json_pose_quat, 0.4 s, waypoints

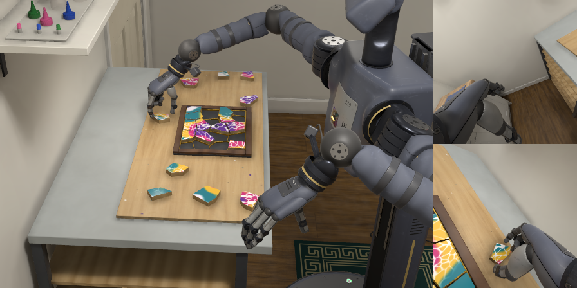R 545 -473 880, 0 1 -100, 98 19 0, 36, tips 15 12 124, 15 81 125, 6 44 74, -10 41 66, -22 39 59. L 421 384 1079, 0 0 -100, -100 0 0, 96, tips 15 12 123, 21 -106 124, 4 -106 125, -13 -107 122, -28 -104 102. Base. Camera 726 1244 1867, -17 -82 -54, -98 20 1
{"right": {"position": [0.545, -0.473, 0.880], "rotation": [0.001, -0.637, -0.771, -0.003], "gripper": 0.036, "thumb": [0.015, 0.012, 0.124], "index": [0.015, 0.081, 0.125], "middle": [0.006, 0.044, 0.074], "ring": [-0.010, 0.041, 0.066], "little": [-0.022, 0.039, 0.059]}, "left": {"position": [0.421, 0.384, 1.079], "rotation": [0.000, 0.707, -0.707, -0.001], "gripper": 0.096, "thumb": [0.015, 0.012, 0.123], "index": [0.021, -0.106, 0.124], "middle": [0.004, -0.106, 0.125], "ring": [-0.013, -0.107, 0.122], "little": [-0.028, -0.104, 0.102]}, "base": [0.000, 0.000, 0.000]}

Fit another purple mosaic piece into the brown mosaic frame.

{"right": {"position": [0.545, -0.472, 0.869], "rotation": [0.001, -0.640, -0.768, -0.003], "gripper": 0.027, "thumb": [0.015, 0.018, 0.124], "index": [0.015, 0.076, 0.125], "little": [-0.021, 0.039, 0.059]}, "left": {"rotation": [0.001, 0.707, -0.707, 0.000]}}
